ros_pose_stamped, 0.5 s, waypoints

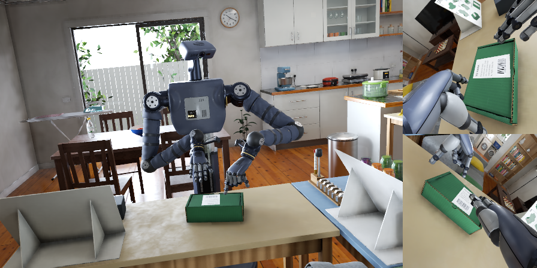R 306 11 113, 11 2 -99, 99 4 11, 30, tips 56 104 74, 27 144 97, 5 154 101, -17 142 101, -39 123 85. L 472 158 120, 0 -1 -100, -55 83 0, 71, tips 15 12 123, 15 -105 124, 6 -43 74, -10 -40 66, -21 -39 60. Base. Camera 1801 112 659, -98 -6 -21, -4 99 -9
right_pose: {position: {x: 0.3064, y: 0.0113, z: 0.1126}, orientation: {x: 0.690, y: 0.722, z: 0.043, w: 0.034}}
right_gripper: {position: 0.0299}
right_thumb: {thumb_x: 0.0559, thumb_y: 0.1039, thumb_z: 0.0742}
right_index: {index_x: 0.0269, index_y: 0.1437, index_z: 0.0966}
right_middle: {middle_x: 0.0045, middle_y: 0.1538, middle_z: 0.1012}
right_ring: {ring_x: -0.0175, ring_y: 0.1420, ring_z: 0.1013}
right_little: {little_x: -0.0394, little_y: 0.1229, little_z: 0.0849}
left_pose: {position: {x: 0.4716, y: 0.1577, z: 0.1203}, orientation: {x: 0.289, y: -0.957, z: 0.003, w: 0.000}}
left_gripper: {position: 0.0709}
left_thumb: {thumb_x: 0.0148, thumb_y: 0.0120, thumb_z: 0.1230}
left_index: {index_x: 0.0152, index_y: -0.1045, index_z: 0.1241}
left_middle: {middle_x: 0.0063, middle_y: -0.0433, middle_z: 0.0740}
left_ring: {ring_x: -0.0100, ring_y: -0.0403, ring_z: 0.0662}
left_little: {little_x: -0.0210, little_y: -0.0386, little_z: 0.0596}
base: {forward: 0.0000, left: 0.0000, turn_left: 0.000}

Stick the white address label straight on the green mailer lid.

right_pose: {position: {x: 0.3049, y: 0.0105, z: 0.1124}, orientation: {x: 0.690, y: 0.722, z: 0.043, w: 0.034}}
right_thumb: {thumb_x: 0.0558, thumb_y: 0.1038, thumb_z: 0.0745}
right_index: {index_x: 0.0272, index_y: 0.1439, index_z: 0.0967}
right_middle: {middle_x: 0.0045, middle_y: 0.1533, middle_z: 0.1022}
right_ring: {ring_x: -0.0178, ring_y: 0.1454, ring_z: 0.0965}
right_little: {little_x: -0.0393, little_y: 0.1224, little_z: 0.0855}
left_pose: {position: {x: 0.4716, y: 0.1574, z: 0.1199}, orientation: {x: 0.289, y: -0.957, z: 0.003, w: 0.000}}
left_gripper: {position: 0.0713}
left_index: {index_x: 0.0147, index_y: -0.1060, index_z: 0.1236}
left_middle: {middle_x: 0.0063, middle_y: -0.0435, middle_z: 0.0735}
left_little: {little_x: -0.0207, little_y: -0.0387, little_z: 0.0597}
